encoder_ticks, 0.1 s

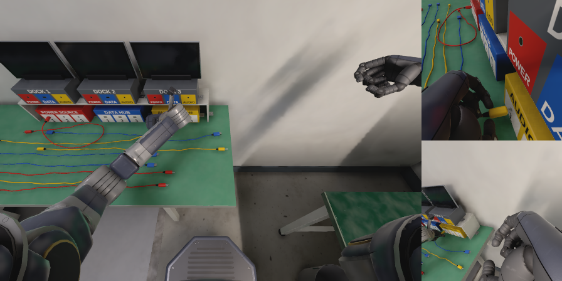R joints 77 81 -60 63 129 -90 2, 476 -383 1140, -16 81 -56, 98 19 0, 11, tips 17 29 107, 18 66 108, 6 43 74, -10 40 66, -22 39 60. L joints 18 46 -61 66 -9 -94 137, 630 230 829, 54 3 -84, 6 -100 0, 5, tips 11 -32 106, 19 -61 108, 7 -44 66, -10 -42 58, -22 -41 52. Torso joints 564. Base. Head 0 54. Camera 107 -2 1416, 59 0 -81, 0 -100 0
2921,2969,1364,2766,3511,1018,2068,11,17,29,107,18,66,108,6,43,74,-10,40,66,-22,39,60,2256,2571,1352,2802,1947,983,3610,5,11,-32,106,19,-61,108,7,-44,66,-10,-42,58,-22,-41,52,564,0,0,2048,2049,2662

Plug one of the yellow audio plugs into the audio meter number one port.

2920,2969,1364,2765,3511,1018,2067,12,18,29,107,18,65,108,6,43,75,-10,40,66,-21,39,60,2290,2549,1335,2850,1946,987,3566,5,16,-32,107,19,-62,108,7,-44,72,-10,-41,62,-22,-40,55,564,0,0,2048,2047,2661
